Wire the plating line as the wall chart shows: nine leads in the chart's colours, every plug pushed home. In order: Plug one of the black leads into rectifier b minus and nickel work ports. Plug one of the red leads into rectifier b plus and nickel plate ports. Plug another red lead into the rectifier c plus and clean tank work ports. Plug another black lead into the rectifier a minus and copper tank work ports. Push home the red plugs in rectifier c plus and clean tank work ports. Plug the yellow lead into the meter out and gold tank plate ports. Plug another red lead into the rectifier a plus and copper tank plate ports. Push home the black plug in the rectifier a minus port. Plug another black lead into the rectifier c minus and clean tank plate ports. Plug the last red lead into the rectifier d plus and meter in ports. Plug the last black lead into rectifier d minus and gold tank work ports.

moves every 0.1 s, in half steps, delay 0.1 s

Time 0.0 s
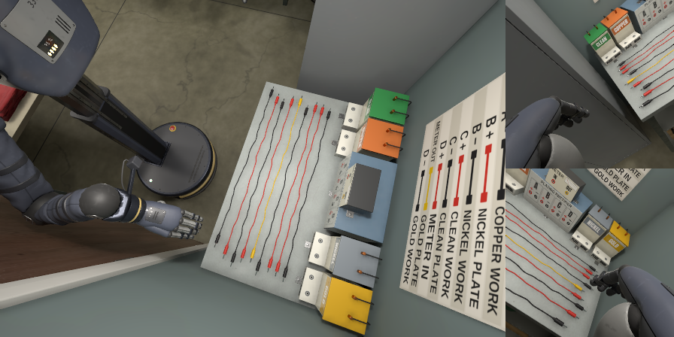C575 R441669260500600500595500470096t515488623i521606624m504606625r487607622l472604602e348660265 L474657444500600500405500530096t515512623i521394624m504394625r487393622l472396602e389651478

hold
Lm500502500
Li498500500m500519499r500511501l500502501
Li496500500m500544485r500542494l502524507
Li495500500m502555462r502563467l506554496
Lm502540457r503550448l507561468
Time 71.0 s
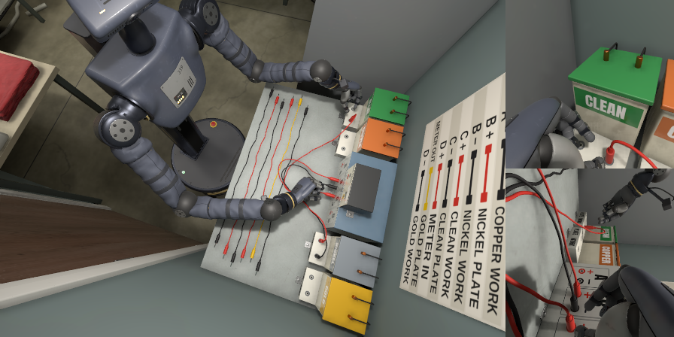C575 R551719282581556483534479592011t515529625i515565626m506543573r490540566l479539559e429711271 L589718370526584451410502456011t515472624i515435625m506457574r490460566l479461559e496722418

R473474473498520504500 L477486512523510501500
R474482469498524504500 L480488502529512504500
R475486467499524502500 L481490498531512503500
R474488465498524504500 L481492498531512503500
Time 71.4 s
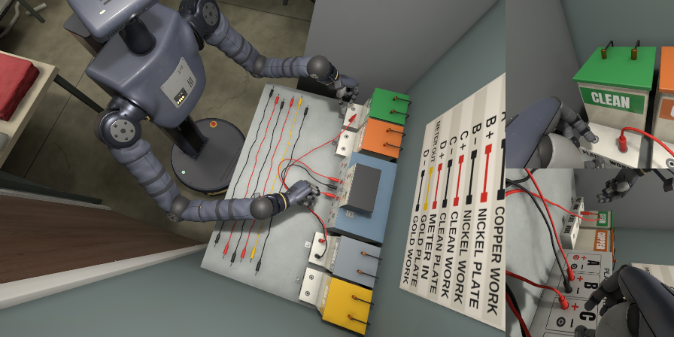C575 R545715275576558469549481585011t515529625i515565626m507544574r490540566l479539559e423712269 L584715372521592468407509465011t515472624i515435625m506457574r490460566l479461559e499720421

R474486465498526504500 L480492496531512503500
R474486465498526504500 L480490496532512501500
R473488466498526504500 L480490496532512501500
R472486464498526504500 L481492498531512503500
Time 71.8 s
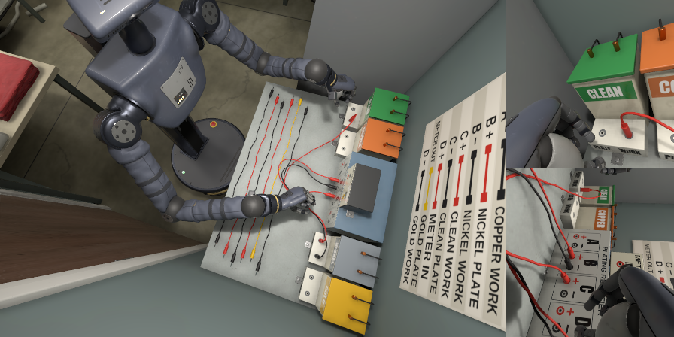C575 R539712267567559455565484574011t515529625i515565626m507544574r490540566l479539559e419713269 L579714372518598489404515477011t515472624i515435625m506457574r490460566l479461559e503716422

R472486464498526504500 L481492498530514502500
R472486464498528504500 L481492498530514502500
R473488466498528504500 L479490497531512503500
R473488466498526504500 L480492496531512503500
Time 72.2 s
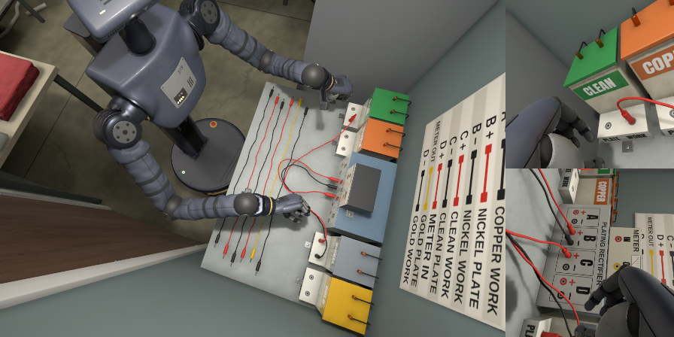C575 R532709259555560442579486560011t515529625i515565626m507544574r490540566l479539559e417716271 L575712372516598510402517490011t515472624i515435625m506457574r490460566l479461559e507713421

R471490466498526504500 L480492496531512503500
R468494462498528504500e497512516 L477498497531512503500
R465504461498530505500e496514520 L475506498531512503500
R464516458498532505500 L470518500530512502500
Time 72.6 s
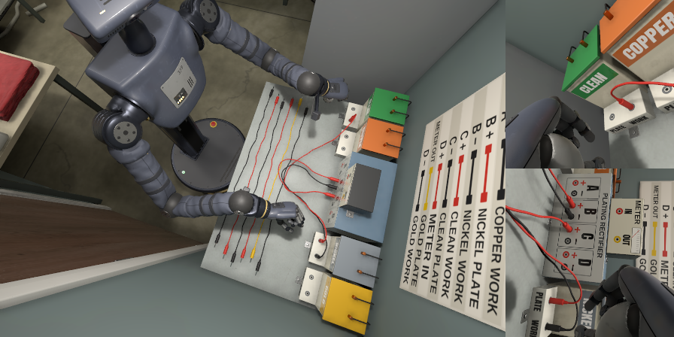C575 R525708250540561432590489542011t515529625i515565626m507544574r490540566l479539559e416718274 L570711372516593532401516503011t515472624i515435625m506457574r490460566l479461559e510710421

R461528455498534505500 L465526500530512502500
R456536450496536505500 L463534499531512503500
R454540450496538505500 L461538498531512503500
R454542451498538505500 L461538498530512502500
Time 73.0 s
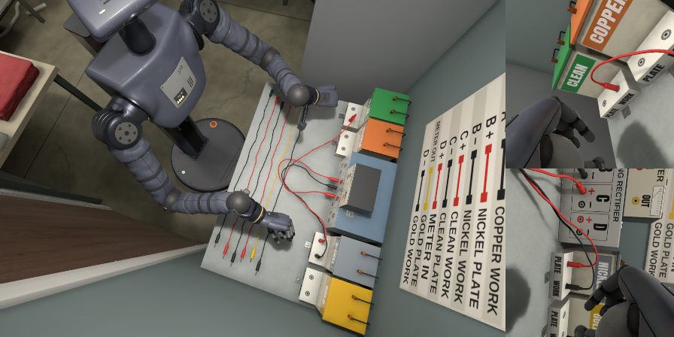C575 R515716239518561423598493517011t515529625i515565626m507544574r490540566l479539559e413722279 L562718373519584551402512515011t515472624i515435625m506457574r490460566l479461559e509712422

R454542451498538505500 L461536500530512502500e479520497
R454542451498538505500 L461538500530512502500e465530489
R454540451498538505500 L460538498530512502500e461534489
R455538454498536505500 L463536499530512502500e465528491
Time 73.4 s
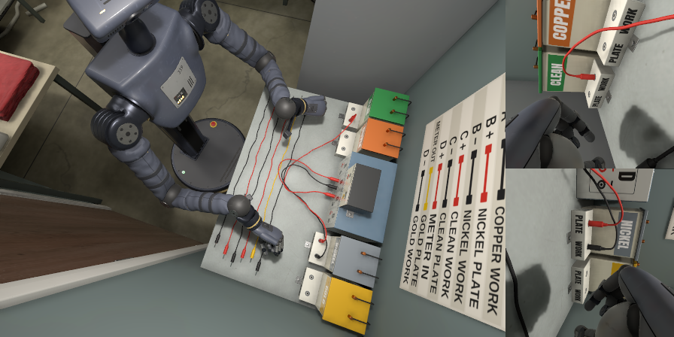C575 R504725228493560420599497489011t515529625i515565626m507544574r490540566l479539559e412725284 L554725373523571567404506526011t515472624i515435625m506457574r490460566l479461559e502717421

R461534459498532505500 L468534499528510501500e470522493
R468528469498526505500 L474526500522508501500e477514497
R478518480498518504500 L483516499513506501500e486510498
R487510490499510502500 L489510500506504501500
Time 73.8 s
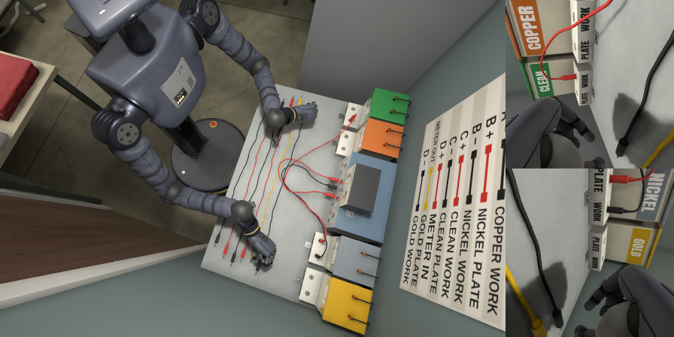C575 R496731221475558423595500469011t515529625i515565626m507544574r490540566l479539559e412726286 L548731373527559576406501533011t515472624i515435625m506457574r490460566l479461559e497721420

R495504496
hold
hold
R499506497 L503508503500498500500
R497516492498500499500 L503516508502498501500e484510502
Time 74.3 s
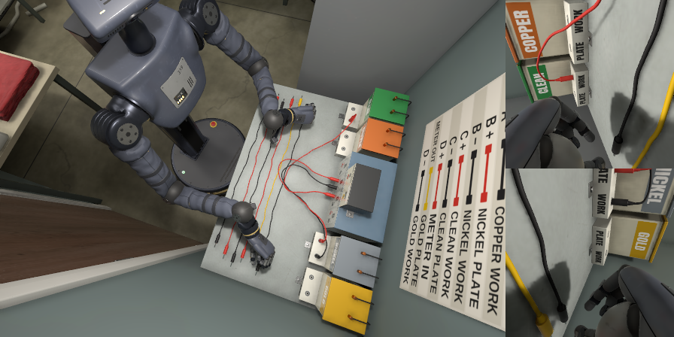C575 R495731220474558423595500468011t515529625i515565626m507544574r490540566l479539559e412726286 L548731373528559576406500534011t515472624i515435625m506457574r490460566l479461559e497721421

R496526489 L501526512503498499500e470518500
R497530488 L501532512503498499500e465520500
R497528492 L501530507e470516498
R499522497t500505500i501494500 L501524503t500495500i500503500e476512496
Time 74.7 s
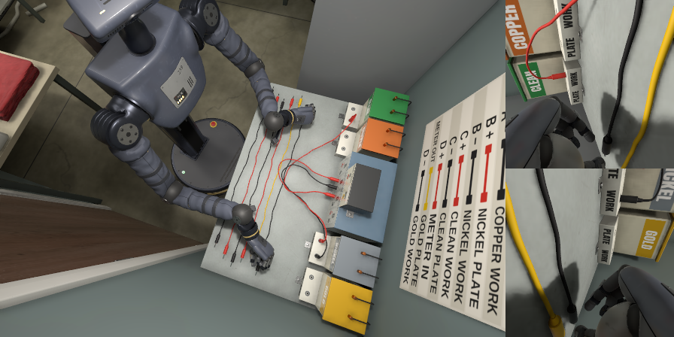C575 R495736218474558423595500468011t515529625i515565626m507544574r490540566l479539559e411726286 L548736375526557578405500532011t515472624i515435625m506457574r490460566l479461559e492724421

R500516500t500506500i501493500 L502516501i500504500e480510496
R500510500i501492500 L500510500t500495500e485508495
Rt500505500i501493500 Lt500496500i501504500e491504496
Rt500502499i500496499 Lt501495500i501505500
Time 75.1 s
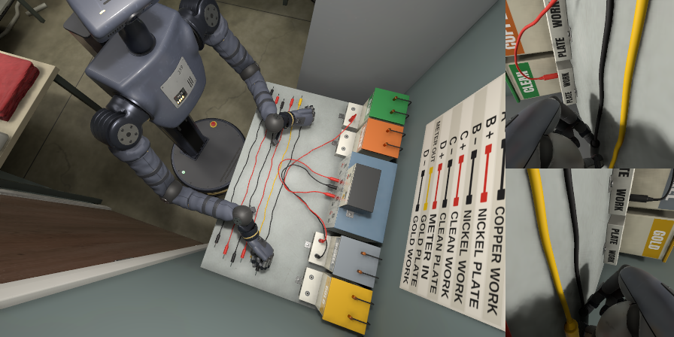C575 R494740218474558423595499468003t515533625i516559627m507544574r490540566l479539559e410726287 L549740376527557578405500532005t514467624i515438625m506457574r490460566l479461559e487727420

Rt501512496i502487495m500500499r500501499l500500499
Rt503522491i505477489m500500497r500500497l500500497 Lt500499500i500506500
Rt504528488i506471485 Lt501490497i502511497m500500499r500500499
Rm500500497r500500497 Lt503480492i504520491m500500497r500500497l500500498
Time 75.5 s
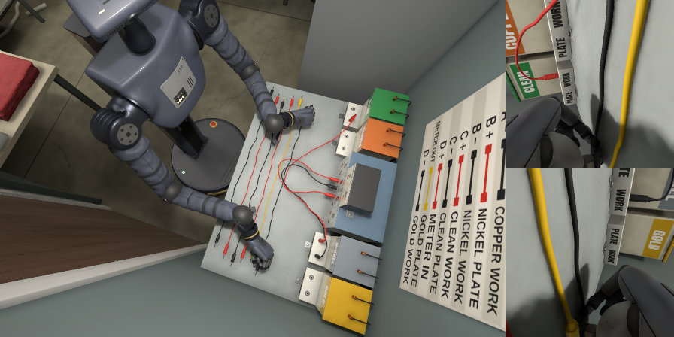C575 R494740218474558422595499468000t515535624i516557626m507544573r490540564l479540558e410726287 L549740376527557578405500532002t515465625i515440626m506457574r490460566l479461559e487727420

Rm500500497r500500497l501501498 Lt504472487i506528486l501500497
Rm500500497l501501498 Lm500500497r500500497
Rm500500497r500500497l501501498 Li505528487m500500497r500500497l501499497
R501498503m500500497l500500498 L498498499t503474489m500500497r500500497
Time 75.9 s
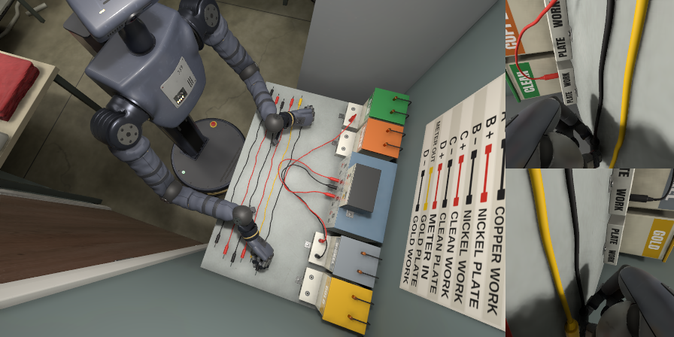C575 R494740218474558422595499468000t515536624i516557626m507544569r490540561l479540555e410726287 L549740376527557578405501532000t515462624i516441626m506456570r490460563l479461556e487727420

R501492503m500500497r500501497l500500498 L499492497m500500497r500500497l500500498e493504490
R503478508499498502500t504523491i505476489m500500497l500500498 L499480493m500500497r500500497l500500498e487506479
R504462511500496500500t503515495i503484494m500500497r500501498l500501498 L497466488497498501500t502482493i503520492m500500497l500500498e492504474
R508454517500488500500t502512496i502487495r500501498 L498460480492496499500t502489496i502514495m500500497r500499497l500499498
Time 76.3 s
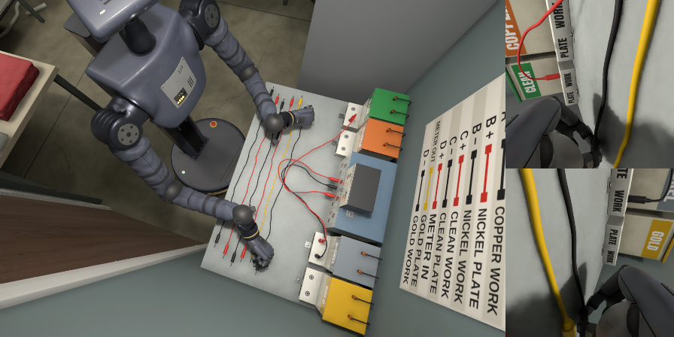C575 R495737219474557422595500469000t515535624i516557626m507544565r490541557l479541552e411726286 L548737375526557578405500532000t515462624i516441626m506456567r491460559l479461553e485727416

R510450522500480500500m500501498 L499460471487494499500m500500497
R512450527500472500500r499502499 L502462466485494500500i502514495m500499498r499499499l500499499
R512452532500466500500 L502466461483494499500r499499499l500499499
R512454533500464500500 L504470460479492497500
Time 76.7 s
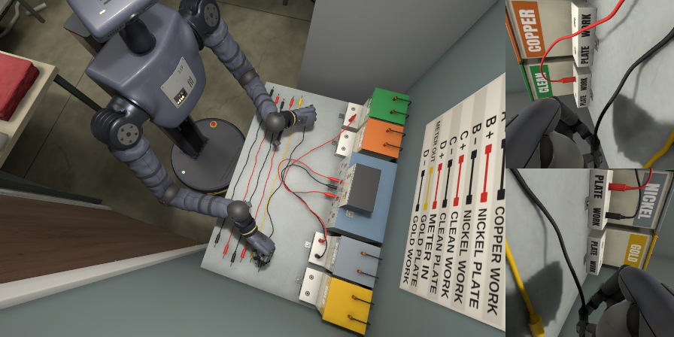C575 R498726224488557419599500485001t515535624i516557626m507545563r490542556l478542551e407725282 L548729368523565572404503528000t515463624i516441626m507456563r490459557l479459552e487726408

R512456533500462500500t502514495i503485494 L504470460479492497500
R512456533500462500500t501513496i502486495 L503470462478492499500r500498499l500499500
R509454534500462500500t502514495i503485494 L503470462478492499500
R509454534500462500500t502517494i503482493 L502472461478492499500
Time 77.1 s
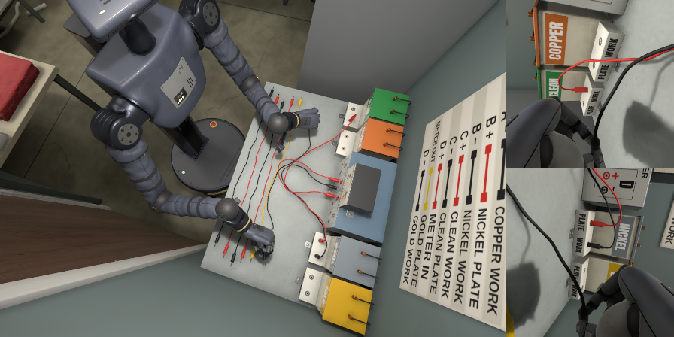C575 R501716231511557419599500513002t515535624i516557626m507545563r490543556l478542551e401721274 L549723359520575563403508521000t515463624i516441626m507455563r490458556l478458551e488723398

R509454534503462499500t502514495i503485494 L502472460479492497500
R508454536503462499500t502517494i502482493 L504472460479492497500e513482466
R506454535500462500500t503520493i504480492 L504470460479492497500e524476475
R507458538500464500500t503523491i504477490 L505472463477492499500e528476482
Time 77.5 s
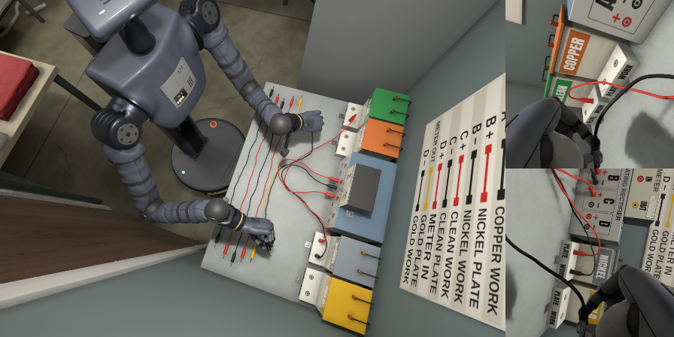C575 R504706240534557425591500541001t515535624i516557626m507545563r490543556l478542551e397714265 L550717350518584551402512513000t515463624i516441626m507455563r490457556l478458551e491719391

R511460540502464501500t504525490i502474488 L505476467477492499500e527478483
R521470546502466501500t507519492i494478489 L509482474477490499500e524482491
R532484551500470500500t512516494i499479490 L515490480472490499500e520486500
R546502559501476498500t513515495i501482492 L524498491468488499500e510496507
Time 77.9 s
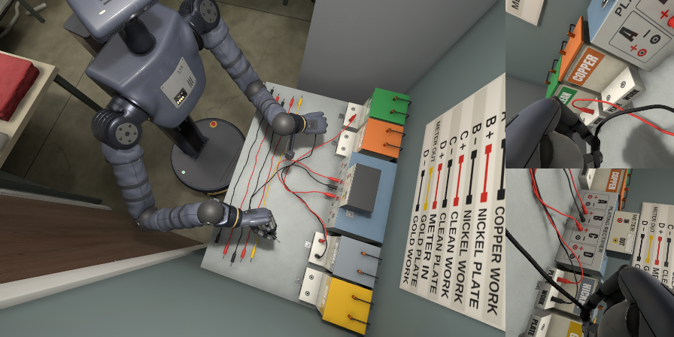C575 R508699249551557436578500563000t509537623i517557626m507545563r490543556l478542551e399709260 L551713343516592537401515504000t515463624i516441626m507455563r490457556l478458551e496715389

R558514567501478498500t512512497i501487495 L529506499466488498500
R565520570500480500500t507514496i502488496 L530510502466488498500
R567522571500480500500t501514496 L530510502464486497500
R565524570500480500500t498514495e559512530 L531508503464486497500
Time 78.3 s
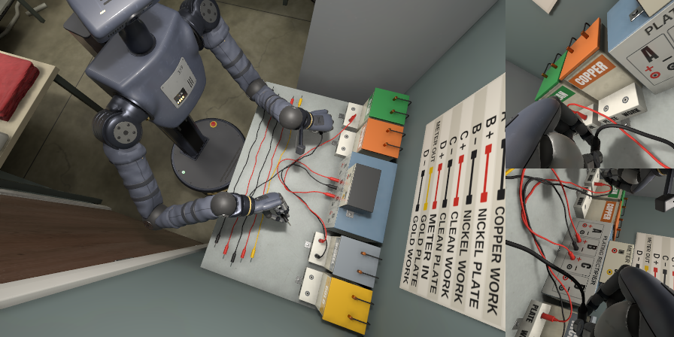C575 R521702264561557445566500575001t521535625i516557626m507545563r490543556l478542551e410711264 L557714341514598514402516491000t515463624i516441626m507455563r490457556l478458551e494717390

R564524569500482500500t497514495i502485494 L531510505466486498500
R565522570500482500500t497513496i502486495 L531510505464486497500
R565522570500480500500 L531510505465486496500e502510525
R564524569503480499500t499516495i503484494 L531508503467488496500e517506540
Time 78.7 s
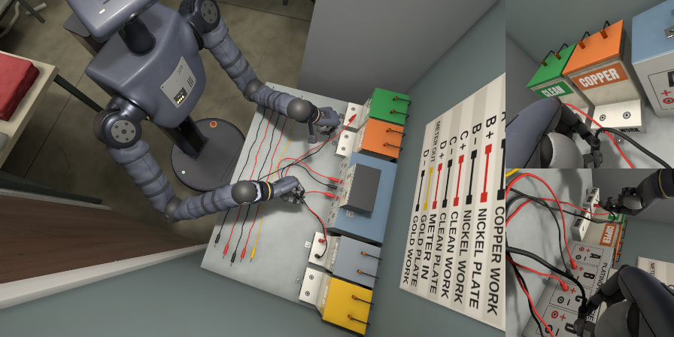C575 R536707280568557455555500583002t519535625i516557626m507545562r490543556l478542551e423712270 L564717341516598488404513476000t515463624i516441626m507455563r490457556l478458551e492719393

R564524569501482498500t500519493i504481493 L533508504466488498500e523502547
R563522571500482500500t500516494i503484494 L533508505464486497500e520500548
R563522571500480500500t499519493i501481492 L531508505464486497500e519500547
R559520565500482500500t503521492i500478490 L529506504466488498500e514500543
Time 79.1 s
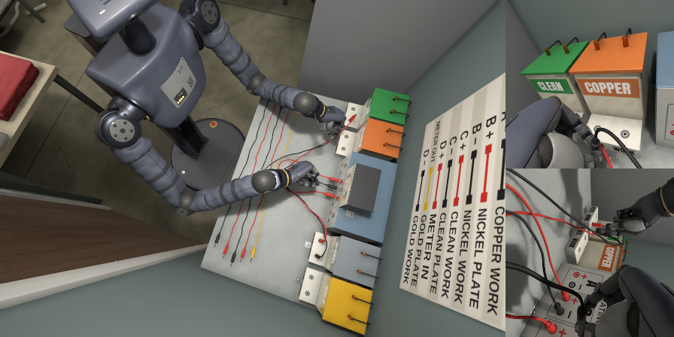C575 R550712296574557465543500590001t515535624i519557626m507545562r490543556l478542551e435711277 L572718341520592466407507464000t515463624i516441626m507455563r490457556l478458551e497720403

R551518557500484500500t505524490i504476488e546478514 L526506505470488498500e512500538
R539514545501488498500t505526489i505473487e534476502 L520504504478490499500e510498528
R525508528501492498500t505528487i506473486 L511502500486496498500e506498520
R511504514t504524490i504477489 L504500500492498499500e505498513
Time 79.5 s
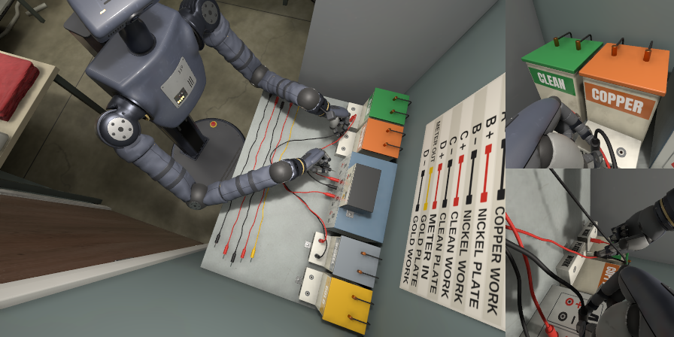C575 R560716307577557473533500594000t515535624i516556626m507545562r490543556l478542551e443707279 L577719341524583450410500456000t515463624i516441626m507455563r490457556l478458551e499719410

R503500503500498500500t503515495i502484494 L502500501
R500500500t503512496i502487495
hold
hold
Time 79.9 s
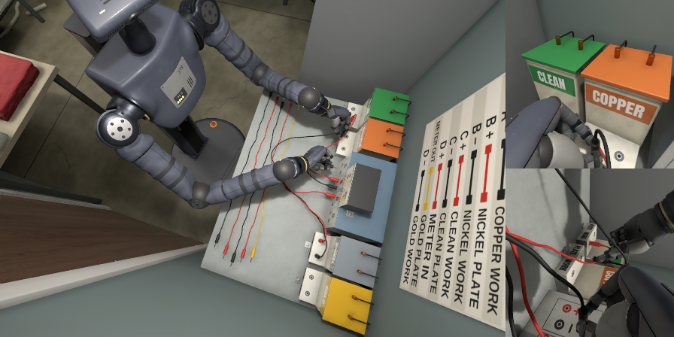C575 R561716308578557474532500595001t516535624i516557626m507545562r490543556l478542551e444707280 L577719341525582448410499456000t515463624i516441626m507455563r490457556l478458551e499719411

R500502500 L499488502
R500506500 L499476502
R501510498500498500500 L498460499
R503516499500496500500 L501450494
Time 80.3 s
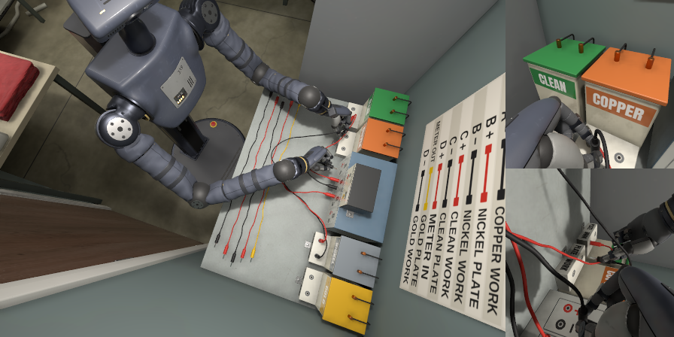C575 R561717308578557474532500595001t516535624i516557626m507545562r490543556l478542551e444707280 L577717341525582448410499456000t515463624i516441626m507455563r490457556l478458551e500719410

R503518497 L510458478503500499500e534470482
R503520497502498501500 L517480462505500498500e540464485
R505522498502496501500 L520504459505500498500e528472482
R504522500500496500500 L517522462504500500500e517482486
